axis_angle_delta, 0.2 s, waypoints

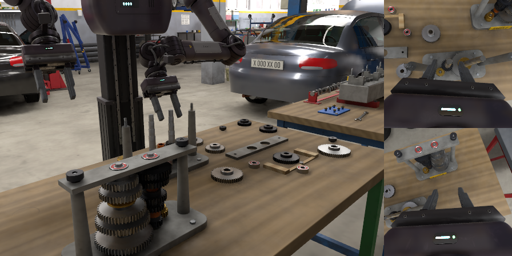R 455 -353 283, 57 0 -82, 0 -100 0, 50. L 363 -18 166, 56 2 -83, 4 -100 0, 53. Base. Camera 1292 -513 439, -82 50 -29, 53 85 -1

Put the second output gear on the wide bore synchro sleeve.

right position: 0.0 0.0 0.0
left position: 0.5 1.2 4.3; rotation: 0.09 -0.67 0.74 0.7
base: 0.0 0.0 0.0
